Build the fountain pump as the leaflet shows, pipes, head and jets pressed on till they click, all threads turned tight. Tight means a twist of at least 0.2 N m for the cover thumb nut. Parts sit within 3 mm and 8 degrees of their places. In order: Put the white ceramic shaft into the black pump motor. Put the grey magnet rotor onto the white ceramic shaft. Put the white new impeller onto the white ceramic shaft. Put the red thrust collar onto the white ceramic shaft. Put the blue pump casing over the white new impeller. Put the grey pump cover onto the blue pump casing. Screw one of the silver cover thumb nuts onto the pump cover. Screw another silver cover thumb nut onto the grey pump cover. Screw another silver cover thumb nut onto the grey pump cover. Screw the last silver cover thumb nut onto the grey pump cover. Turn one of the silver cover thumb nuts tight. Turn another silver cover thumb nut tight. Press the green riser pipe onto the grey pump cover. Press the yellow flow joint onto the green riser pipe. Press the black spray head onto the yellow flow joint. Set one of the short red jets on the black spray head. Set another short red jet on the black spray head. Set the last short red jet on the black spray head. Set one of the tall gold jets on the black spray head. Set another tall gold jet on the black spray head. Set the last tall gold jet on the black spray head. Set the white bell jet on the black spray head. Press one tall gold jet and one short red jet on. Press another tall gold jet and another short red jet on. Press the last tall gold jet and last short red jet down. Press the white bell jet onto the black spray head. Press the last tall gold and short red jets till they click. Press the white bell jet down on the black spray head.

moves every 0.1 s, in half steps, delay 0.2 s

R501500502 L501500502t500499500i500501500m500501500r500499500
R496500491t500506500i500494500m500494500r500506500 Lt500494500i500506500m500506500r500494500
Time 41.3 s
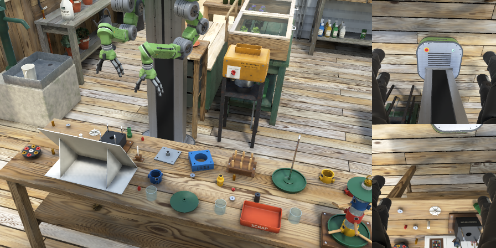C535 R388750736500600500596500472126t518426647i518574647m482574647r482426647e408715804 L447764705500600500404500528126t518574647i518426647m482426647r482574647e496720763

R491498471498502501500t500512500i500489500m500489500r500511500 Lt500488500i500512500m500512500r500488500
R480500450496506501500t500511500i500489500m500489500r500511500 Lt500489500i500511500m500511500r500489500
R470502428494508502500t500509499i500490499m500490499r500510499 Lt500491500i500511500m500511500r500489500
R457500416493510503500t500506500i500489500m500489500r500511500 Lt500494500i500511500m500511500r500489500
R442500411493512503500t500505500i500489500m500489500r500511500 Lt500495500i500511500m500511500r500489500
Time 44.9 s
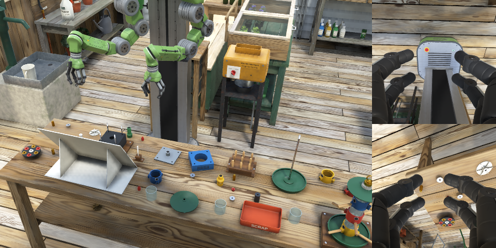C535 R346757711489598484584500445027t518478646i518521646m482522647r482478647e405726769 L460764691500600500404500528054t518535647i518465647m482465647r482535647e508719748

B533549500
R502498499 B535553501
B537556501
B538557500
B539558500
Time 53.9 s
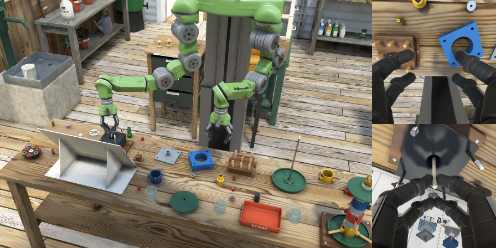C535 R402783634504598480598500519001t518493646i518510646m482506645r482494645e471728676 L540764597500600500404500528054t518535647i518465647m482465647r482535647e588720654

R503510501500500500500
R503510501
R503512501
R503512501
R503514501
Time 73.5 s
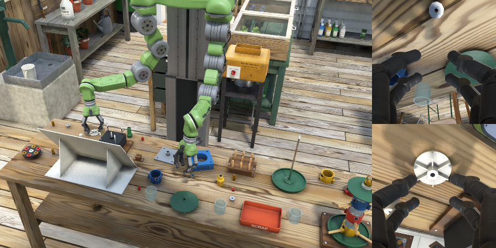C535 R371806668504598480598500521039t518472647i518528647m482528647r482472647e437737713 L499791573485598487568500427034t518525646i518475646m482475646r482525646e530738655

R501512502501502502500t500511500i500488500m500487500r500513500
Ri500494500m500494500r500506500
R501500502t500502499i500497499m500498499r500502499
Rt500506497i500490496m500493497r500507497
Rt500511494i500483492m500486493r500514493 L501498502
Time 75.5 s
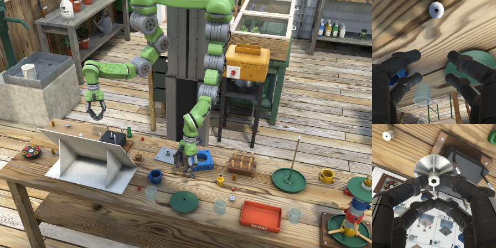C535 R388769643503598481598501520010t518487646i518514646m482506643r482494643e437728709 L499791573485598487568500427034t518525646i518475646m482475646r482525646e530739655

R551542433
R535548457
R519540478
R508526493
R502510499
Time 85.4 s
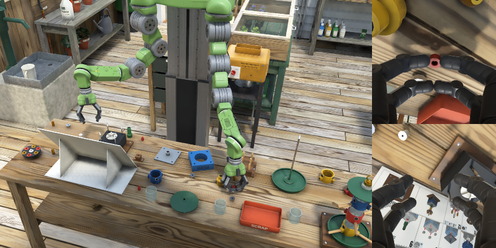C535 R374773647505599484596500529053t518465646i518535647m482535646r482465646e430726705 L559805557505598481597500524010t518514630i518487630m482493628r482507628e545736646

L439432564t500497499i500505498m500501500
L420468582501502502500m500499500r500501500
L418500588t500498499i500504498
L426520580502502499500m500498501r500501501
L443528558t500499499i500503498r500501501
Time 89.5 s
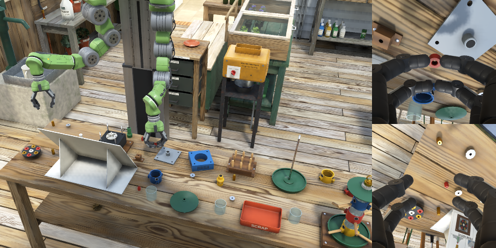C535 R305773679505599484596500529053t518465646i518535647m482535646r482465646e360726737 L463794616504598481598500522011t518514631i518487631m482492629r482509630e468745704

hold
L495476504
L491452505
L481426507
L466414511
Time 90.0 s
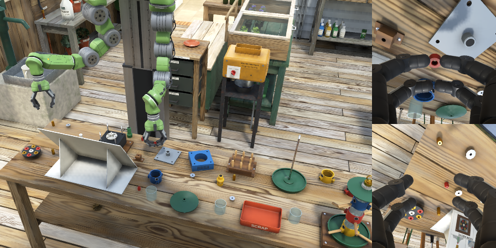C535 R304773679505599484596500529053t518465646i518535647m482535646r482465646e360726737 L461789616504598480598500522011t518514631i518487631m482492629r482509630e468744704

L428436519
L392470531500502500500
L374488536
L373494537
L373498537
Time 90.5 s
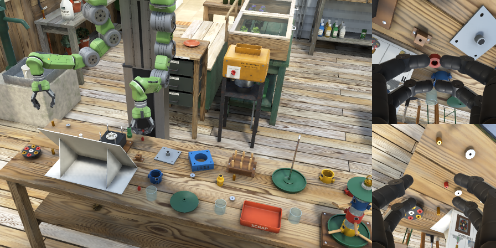C535 R304773679505599484596500529053t518465646i518535647m482535646r482465646e360726737 L440776623505598480598500521011t518514631i518487631m482492629r482509630e462742703

L377502537501502502500
L393514533
L414528527501502502500
L441530519
L466526511
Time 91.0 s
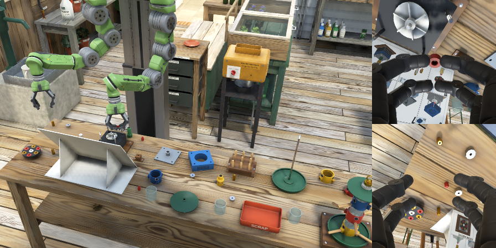C535 R304773679505599484596500529053t518465646i518535647m482535646r482465646e360726737 L407780632505598480598499520011t518514631i518487631m482492629r482509630e452741701

L485514506
L499504503
hold
hold
hold
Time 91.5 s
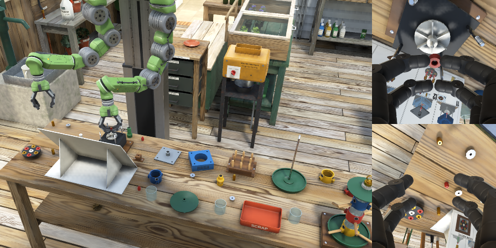C535 R304773679505599484596500529053t518465646i518535647m482535646r482465646e360726737 L404783633504598480598500520011t518514631i518487631m482492629r482509630e451741701

hold
hold
L504498500
hold
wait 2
L499508503501500502500
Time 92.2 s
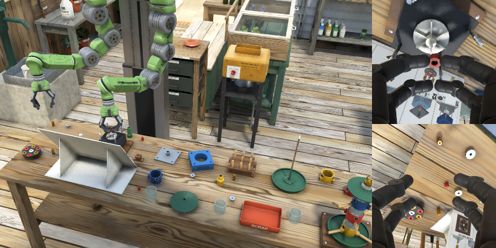C535 R304773679505599484596500529053t518465646i518535647m482535646r482465646e360726737 L404782633504598480598500520011t518514631i518487631m482492629r482509630e451741701

L495516504503500503500
L494516507503500503500
L496512506501500504500
L498510505
L501510502
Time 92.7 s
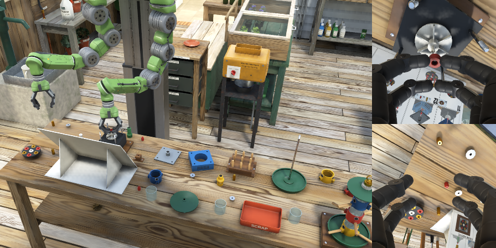C535 R304773679505599484596500529053t518465646i518535647m482535646r482465646e360726737 L403786634502598482598501520011t518514631i518487631m482492629r482509630e451742701

L503510501
L503512501
L503512501
L503510501
L503506501
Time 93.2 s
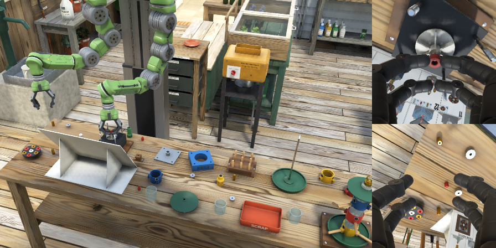C535 R304773679505599484596500529053t518465646i518535647m482535646r482465646e360726737 L403789634502598482598502520011t518514631i518487631m482492629r482509630e452743702

L501506502
hold
hold
Lr500499499
Li500504498
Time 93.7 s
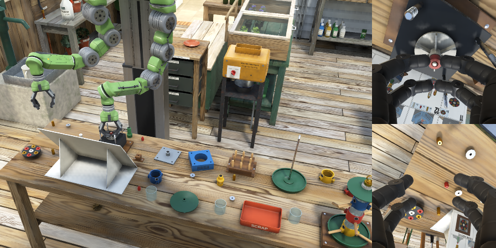C535 R304773679505599484596500529053t518465646i518535647m482535646r482465646e360726737 L402791634502598482598502520010t518514631i518488630m482492629r482509630e452743702

Li500503498
L503498501t500499500i500501500r500500501
Lt500501500i500499500r500501501
L503498501t500502500i500499500m500498500r500502501
L503498501t500502500i500498500m500497500r500503500
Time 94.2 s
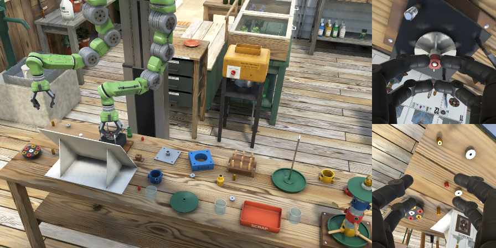C535 R304773679505599484596500529053t518465646i518535647m482535646r482465646e360726737 L403791634502598482598502520011t518514631i518487631m482492629r482508630e452743702

Lt500503500i500497500m500496500r500504500
L503496501t500505500i500494500m500492501r500508500
L503484501t500506500i500494500m500491501r500509500
L503470501
L501458502t500501500r500504501
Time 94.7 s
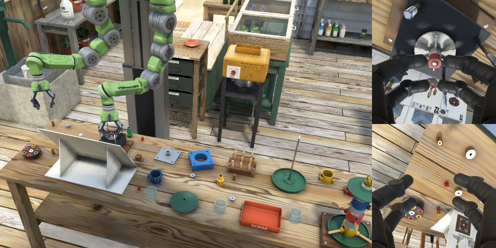C535 R304773679505599484596500529053t518465646i518535647m482535646r482465646e360726737 L403789634502598482598502520023t518520631i518481631m482484630r482516630e452743702

L501452502t500499500
L501458502
L503472501
L503486501
hold
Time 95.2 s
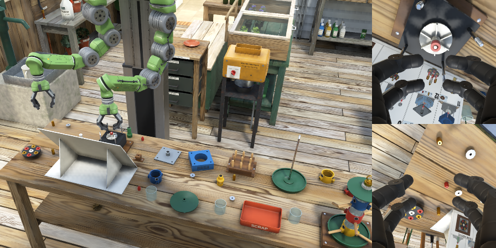C535 R304773679505599484596500529053t518465646i518535647m482535646r482465646e360726737 L403779634502598482598502520025t518521631i518479631m482480630r482520631e451741700

hold
Lm500499501r500501500
Lt500506506i500494506m500493507r500507506
Lt500520514i500478515m500477515r500523515
Lt500539516i500459516m500459516r500541516
Lt500541509i500456508m500456508r500544508
Lt500531501i500469501m500469501r500531501
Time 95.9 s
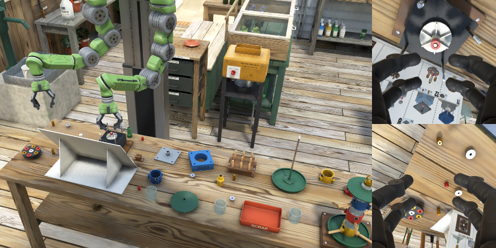C535 R304773679505599484596500529053t518465646i518535647m482535646r482465646e360726737 L403778634502598482598502520054t518535642i518465642m482465642r482535643e450740700

hold
Lr500504499
hold
L504496500
L514482499
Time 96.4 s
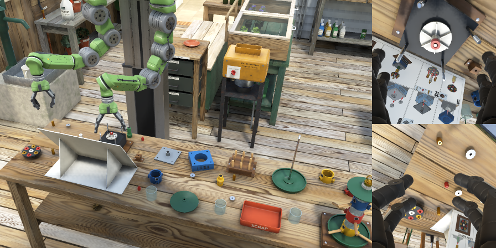C535 R304773679505599484596500529053t518465646i518535647m482535646r482465646e360726737 L403778634502598482598502520126t518574647i518426647m482426647r482574647e450740700

L532466494
L560462489503502501500
L590468484504502500500
L612484478506500500500
L621500475506500500500
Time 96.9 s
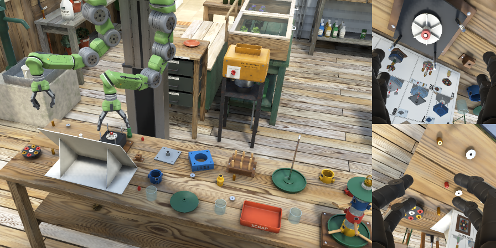C535 R304773679505599484596500529053t518465646i518535647m482535646r482465646e360726737 L412772632501599483598502519126t518574647i518426647m482426647r482574647e455739700

L625514475506500500500
L625526475506502500500
L624532476506502498500
L622534476506500498500
L622534476504500499500
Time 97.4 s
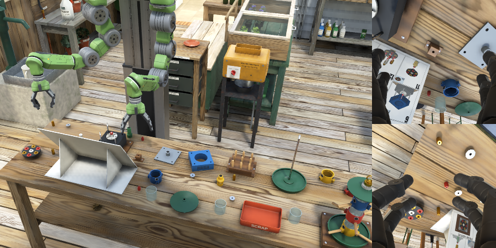C535 R304773679505599484596500529053t518465646i518535647m482535646r482465646e360726737 L445775625500599489598502518126t518574647i518426647m482426647r482574647e465740701

L621532475504500499500
L621534475504500499500
L622534476504500499500
L624534476506500498500
L621532475506502498500
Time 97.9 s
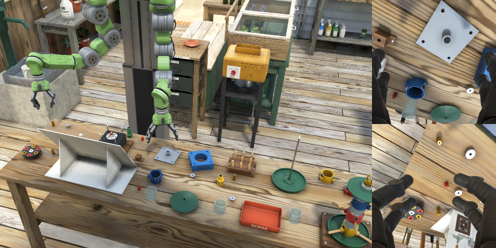C535 R304773679505599484596500529053t518465646i518535647m482535646r482465646e360726737 L478784618500600494598502518126t518574647i518426647m482426647r482574647e473740695

L621532475504502499500
L619534475504500499500
L603540479504500499500
L583542483
L556536489
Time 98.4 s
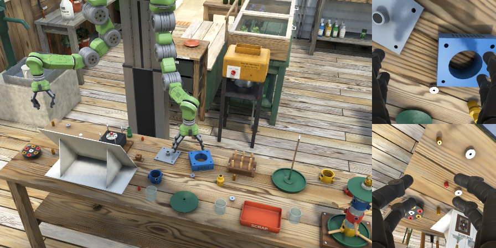C535 R304773679505599484596500529053t518465646i518535647m482535646r482465646e360726737 L510794611499600499599501517126t518574647i518426647m482426647r482574647e485735682

L532526494499500498500
L512514498
hold
hold
hold
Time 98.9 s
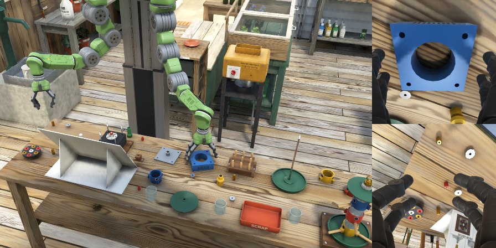C535 R305773679505599484596500529053t518465646i518535647m482535646r482465646e360726737 L521802608499600500599501516126t518574647i518426647m482426647r482574647e490733678

hold
L499498503
L497498503
hold
hold
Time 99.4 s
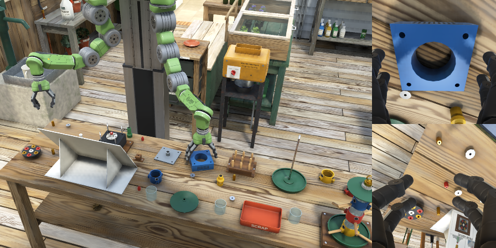C535 R304773679505599484596500529053t518465646i518535647m482535646r482465646e360726737 L521801609500600500599500516126t518574647i518426647m482426647r482574647e489734679

hold
L499516503502498499500t500494500i500506500m500506500r500494500
L497532503t500489500i500511500m500512500r500489500
L497530503500498500500t500489500i500511500r500489500
L499518503t500495500i500501500m500501500r500499500
Lt500495502i500511503m500510503r500489503
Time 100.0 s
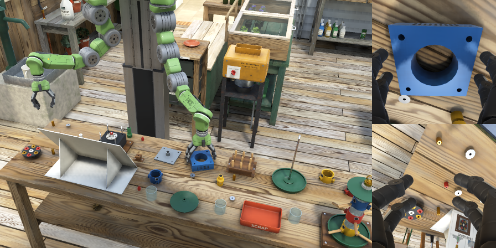C535 R304773679505599484596500529053t518465646i518535647m482535646r482465646e360726737 L520806609500600501598500517114t518565647i518435647m482435647r482565647e489734678

Lt500483503i500530503m500530503r500470503
Lt500470502i500547499m500547499r500453498
hold
L501500502
L501496502
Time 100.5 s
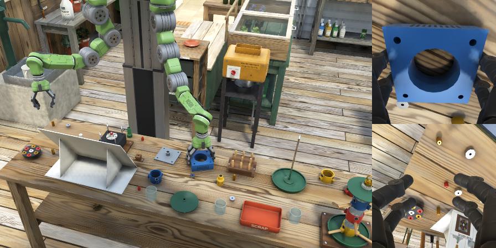C535 R304773679505599484596500529053t518465646i518535647m482535646r482465646e360726737 L520807609500600501598500518106t518561648i518439648m482439648r482561648e489734678

L499480503
L499456503
L496426501
L493404503
L491388504500502500500
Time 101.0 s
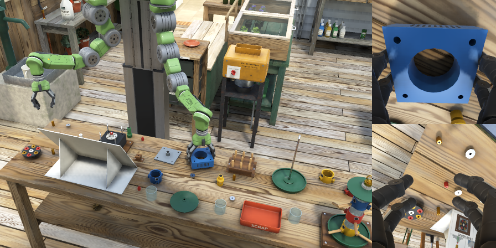C535 R305773679505599484596500529053t518465646i518535647m482535646r482465646e360726737 L520799609500600500598500518106t518561648i518439648m482439648r482561648e489734679

L489380504
L481380505502502499500
L465390509502504499500
L432430518501508502500
L399470526501512502500
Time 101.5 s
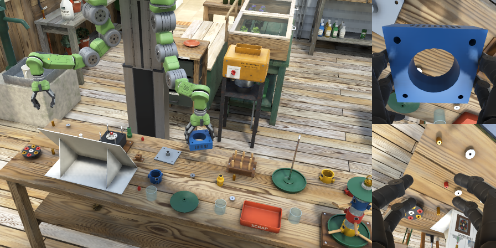C535 R305773679505599484596500529053t518465646i518535647m482535646r482465646e360726737 L515769610501600500599499516106t518561648i518439648m482439648r482561648e487727679

L384490532502512499500
L382496533503512501500
L382500533501514502500
L383500530501514502500
L383500530501514502500
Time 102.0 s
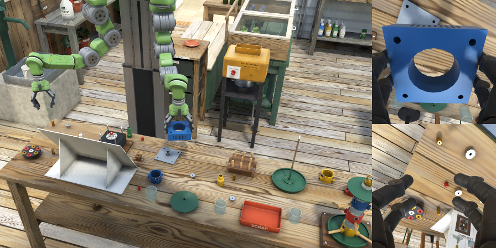C535 R304773679505599484596500529053t518465646i518535647m482535646r482465646e360726737 L482765619501600500600499503106t518561648i518439648m482439648r482561648e474729690

L384498532501514502500
L382498533501514502500
L382500533501514502500
L382500533501512502500
L382498533501512502500
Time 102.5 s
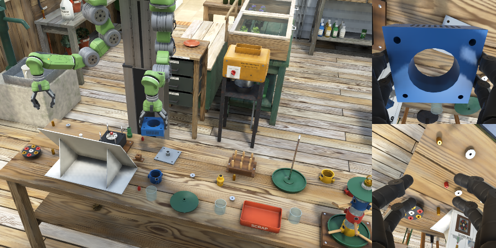C535 R304773679505599484596500529053t518465646i518535647m482535646r482465646e360726737 L454765626501600500600499492106t518561648i518439648m482439648r482561648e465730697

L384498532501514502500
L384498532501514502500
L386500532501514502500
L386502532501514502500
L399512528501512502500
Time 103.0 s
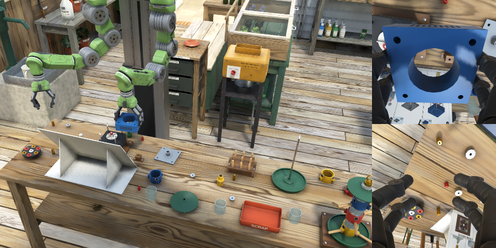C535 R304773679505599484596500529053t518465646i518535647m482535646r482465646e360726737 L422765635501600500598499480106t518561648i518439648m482439648r482561648e456730698

L419524523501508502500
L444526515501506502500
L468522510
L487512505499502503500
hold
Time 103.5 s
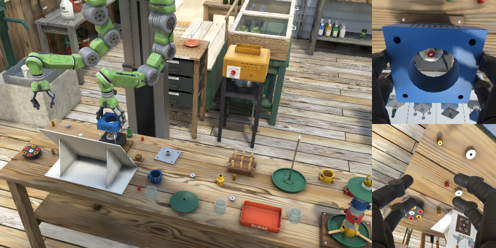C535 R304773679505599484596500529053t518465646i518535647m482535646r482465646e360726737 L402771640501600501596499473106t518561648i518439648m482439648r482561648e448734696

hold
hold
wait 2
L503498501
L505498502
hold
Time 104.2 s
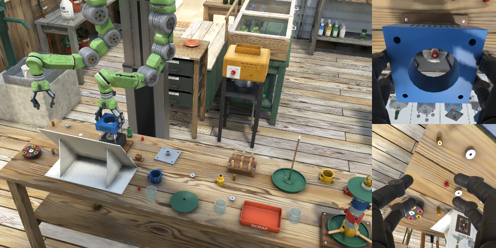C535 R304773679505599484596500529053t518465646i518535647m482535646r482465646e360726737 L402771640500600500596500472106t518561648i518439648m482439648r482561648e448735696

Le505458507
hold
hold
L501500497
L502504493502500499500
L501504491r500454498
